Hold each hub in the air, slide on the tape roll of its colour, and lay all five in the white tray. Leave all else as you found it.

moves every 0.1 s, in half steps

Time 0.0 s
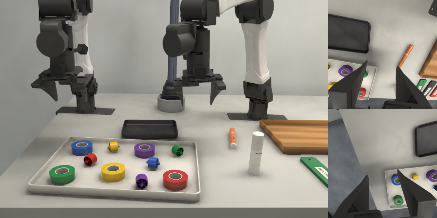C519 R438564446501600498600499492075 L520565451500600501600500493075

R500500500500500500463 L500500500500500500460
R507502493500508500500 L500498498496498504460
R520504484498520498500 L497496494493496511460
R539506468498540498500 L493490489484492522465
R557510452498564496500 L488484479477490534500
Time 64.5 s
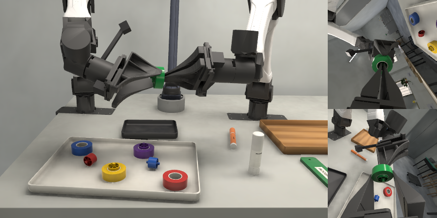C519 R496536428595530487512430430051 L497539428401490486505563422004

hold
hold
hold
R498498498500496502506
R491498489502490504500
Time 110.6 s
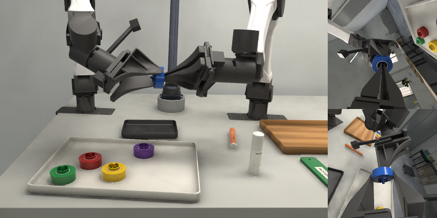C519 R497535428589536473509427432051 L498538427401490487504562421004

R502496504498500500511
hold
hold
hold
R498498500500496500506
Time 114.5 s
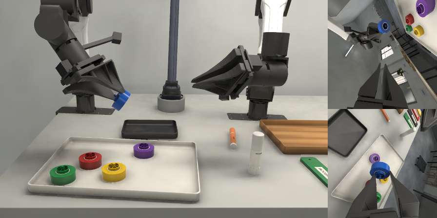C519 R472550423554579471559439447038 L517540418404491472517562423010

R436560501478496583500 L531498485500492500500
R438564498485490584500 L517498492
R435572497489488586500
R441584498494488575500
R460594498499490552500
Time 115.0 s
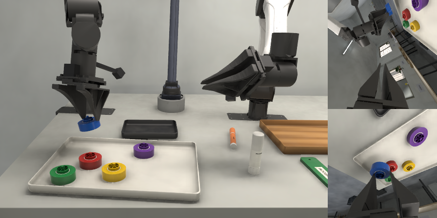C519 R457565422499592461588482456038 L521540416406491468520562424010

R478586498501494530500
R492562499499496514500
R498538500
R500522500
R500516500
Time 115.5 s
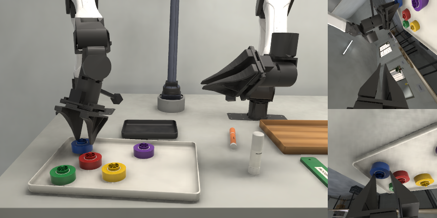C519 R453581422483590460591499460038 L521540416406491468520562424010

R498514500
hold
hold
R502506502502498500513
hold
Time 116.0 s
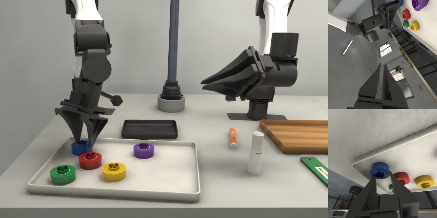C519 R453582422483590460591499460040 L521540416406491468520562424010

hold
hold
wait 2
R500484500498500500500 L502498502500500500540
R500460500 L502498502500500500540
R498430502 L502498502500500500540
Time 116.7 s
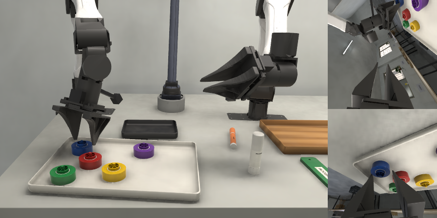C519 R453579423483590460592500460051 L521540416406491468520562424034

R499408508498500498525 L502498502500500500540
R495400527
R493404545
R491420551
R491436545
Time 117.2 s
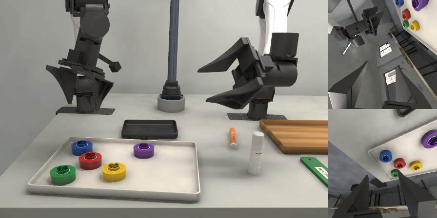C519 R452559429484590460592499460075 L521540416406491468520562424074

R491456533
R494470521
R497482510
hold
hold
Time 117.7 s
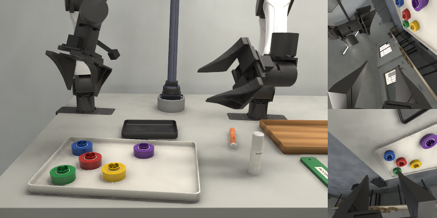C519 R450552435484590460592499460075 L521540416406491468520562424074

hold
hold
hold
hold
hold
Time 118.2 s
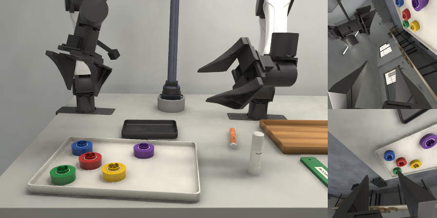C519 R450552435484590460592499460075 L521540416406491468520562424074

hold
hold
hold
hold
hold
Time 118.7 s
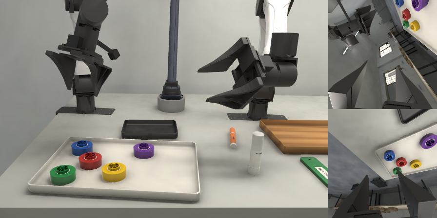C519 R450552435484590460592499460075 L521540416406491468520562424074

done
